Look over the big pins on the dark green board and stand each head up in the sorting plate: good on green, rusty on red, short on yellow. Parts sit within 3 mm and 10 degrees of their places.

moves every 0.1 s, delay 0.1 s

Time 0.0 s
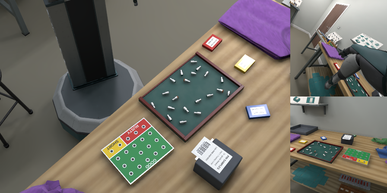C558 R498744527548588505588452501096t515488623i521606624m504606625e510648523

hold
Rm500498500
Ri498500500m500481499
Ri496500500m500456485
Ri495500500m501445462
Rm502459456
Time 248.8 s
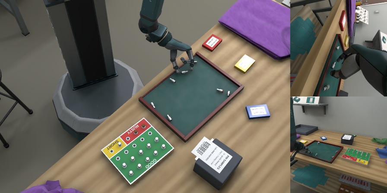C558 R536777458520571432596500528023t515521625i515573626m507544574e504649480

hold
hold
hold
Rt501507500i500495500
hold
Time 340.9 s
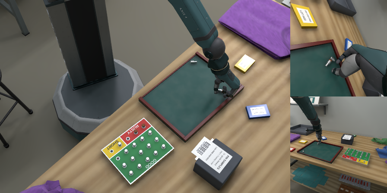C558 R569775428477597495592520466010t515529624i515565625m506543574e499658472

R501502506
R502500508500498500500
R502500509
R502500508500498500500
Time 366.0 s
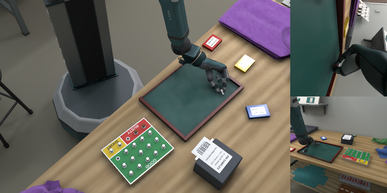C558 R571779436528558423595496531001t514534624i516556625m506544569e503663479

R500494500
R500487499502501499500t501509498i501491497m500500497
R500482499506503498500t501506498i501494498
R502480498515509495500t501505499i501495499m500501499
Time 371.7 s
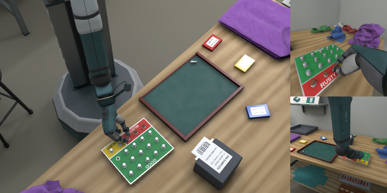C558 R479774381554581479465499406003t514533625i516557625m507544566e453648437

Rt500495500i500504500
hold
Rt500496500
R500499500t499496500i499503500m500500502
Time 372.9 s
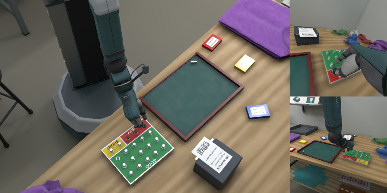C558 R498765395539592494501493400011t515529624i515564626m506545571e465635444

R557497555496465518500
R554499559495464518500m500499501
R549500562494463517500
R546501565494463517500m500499501
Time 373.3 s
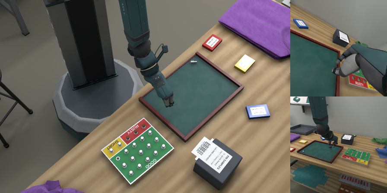C558 R519764416514599502550494413010t515530624i515564626m507545572e480629455

R542503567493462516500m500499501
R538504568493462515500m500500501
R532507571492461514500
R528509571492461513500
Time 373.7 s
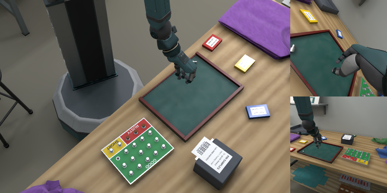C558 R534765441492599493587504451009t515530624i515564626m507543574e493627470

R522513568492463512500
R517516559493468510500
R509515539496480506500
R504512518499491502500
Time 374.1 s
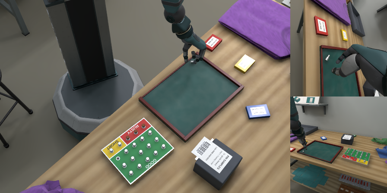C558 R543770466483595475599517498009t515530624i515564626m507544574e502629485

R502507506500498500500
hold
hold
hold
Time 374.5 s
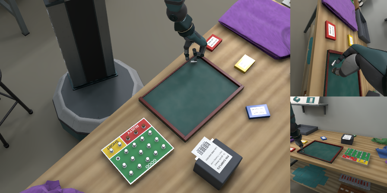C558 R544773470484595472598519506009t515530624i515564626m507544574e504632488

R494501502
R489502503
R491503503
R496503501
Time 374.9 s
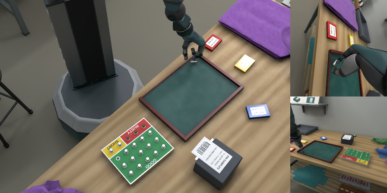C558 R542774471483595472598519506009t515530624i515564626m507544574e504631488

R499503500
R500503499
R500502497
R500501495i500501500
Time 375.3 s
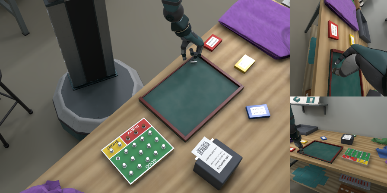C558 R541775471484595472598519506009t515530624i515563625m507544574e505632488

R500501493500501500500
R500501493i499502500
R499501493500501500500i499503500
R499501493500501501500
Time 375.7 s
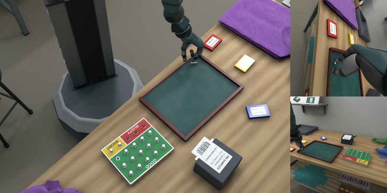C558 R541775469484595472598518504009t515529624i516562625m507544574e504632486

R500499495i499503501
R500497498i499503501
Ri499503501
R499498500i500501500
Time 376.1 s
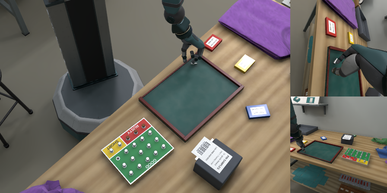C558 R541774468483595472598519504010t515529625i515565625m507544574e504632486

Ri500499500
hold
R501500500500500499500t500494500i500505500
R502500500499500496500t500491500i500508500
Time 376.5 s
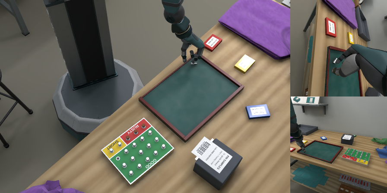C558 R541773468483595472598519504010t515529624i515565626m507544574e504631486

R504500500497500493500
R506501501495499489500
R507502502494499487500
R505502502495499489500
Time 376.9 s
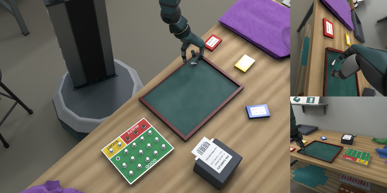C558 R543774468494594468600508504022t515521624i515572626m507544574e504633486

R503502501
R501502500499500498500
hold
hold
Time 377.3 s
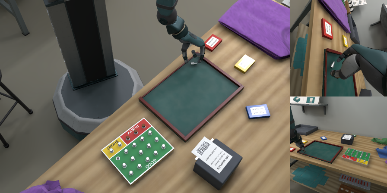C558 R545774468501594465600500504023t515521624i515573626m507544574e505636486

hold
R502504501
R504508501500499500500
R504510501
R502508500
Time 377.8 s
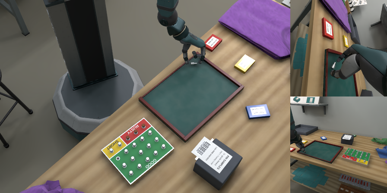C558 R546777468501594465600500505023t515521624i515573626m507544574e505638486

R500504500
hold
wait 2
Rt500506500i500494500
hold
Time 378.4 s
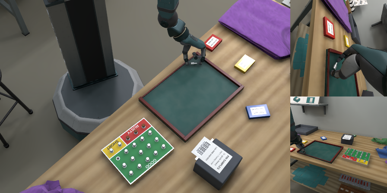C558 R546778468502593464600500505023t515521624i515573626m507544574e506640486

Rt500506500i500493500
Rt500505500i500493500
Rt500505500i501493500
Rt501500500
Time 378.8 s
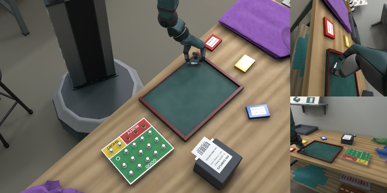C558 R546778468502593464600500505013t515527625i515567626m507544574e506640486

Rt501501500i501496499
Rm500500499
R500501499504504500500t500502499
R501501497509511500500m500500498
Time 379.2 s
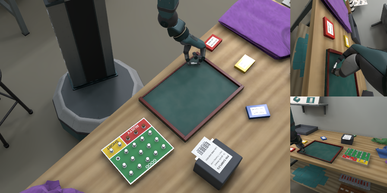C558 R546778468501594465600500504013t515527625i515566626m507544574e506640486

R501500494516521499500
R501500492522529497500
R501500491524534494500
R500501491523536491500
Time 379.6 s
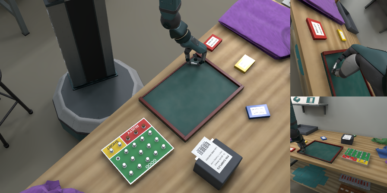C558 R547778467497599489596500473014t515526624i515565626m507544572e505639485

R499501492522536488500
R497501493521536485500
R495502494520535481500
R494502496519533477500
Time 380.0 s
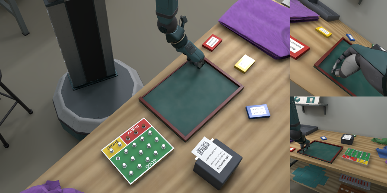C558 R547778466517597517571500429014t515526624i515565626m507544572e503640481

R494503498516527477500
R495503499511519481500
R497503499507512487500
hold
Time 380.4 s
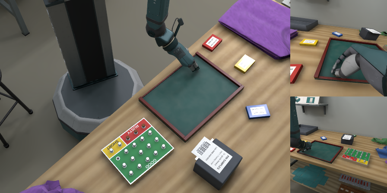C558 R546778465551583524542500409013t515526624i515565626m507544572e503647479

hold
hold
R500500500t500501500i500499500
R500499500t500501500i500501500
R500493500t500498500i500502500
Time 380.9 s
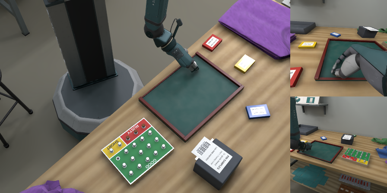C558 R546778465554581524540501408014t515526624i516565626m507544572e503649478

R500487499t500496500i500504500
R500489500t500493500i500508500m500500501
R500496500t500496500i500506500
Rm500500502
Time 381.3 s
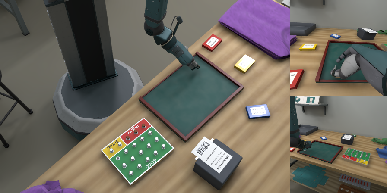C558 R546774465554581524540500408022t515521624i516571626m507544573e503646478

hold
R500499500499499500500t500506500i499493499
R500498501496496501500
R501497501491491504500t500506500
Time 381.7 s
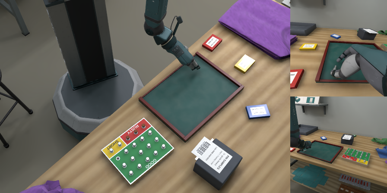C558 R546774465553581523541499409019t515523624i515570625m507544574e503646478

R502496503482483508500t500505500i500496500
R502496504474475511500t500501500i500499500
R502496506468470513500i500499500m500500499
R503497506466468514500t500501500i500499500m499500500
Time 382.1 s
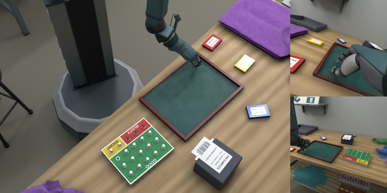C558 R546773466538592511565482426012t515528624i515566625m507544574e503644480

R502499507465467514500m500500499
R501500508464467514500m499500500
R500501509463467514500t500501500i500499500
R500503508463467514500m500500501
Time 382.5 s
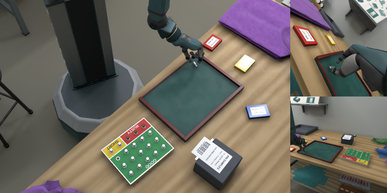C558 R546773467522595476593473476011t515529624i515565625m506544573e505642483

R499505508463468513500
R499505507463469512500
R498505506470475509500
R498505504480484506500
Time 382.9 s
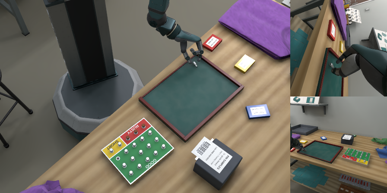C558 R546774469525577441595492529010t515529624i515564625m506544574e507645488

R499507502490492503500
R500508500
R500509500
R500507500500500500500
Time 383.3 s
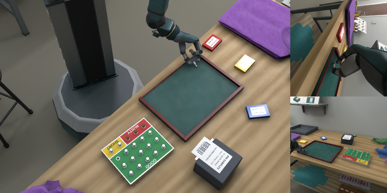C558 R546777469528569434592500539010t515529624i515564625m506544574e508649489

R500504500
hold
hold
hold
R499503501494497495500t500501500i500499500
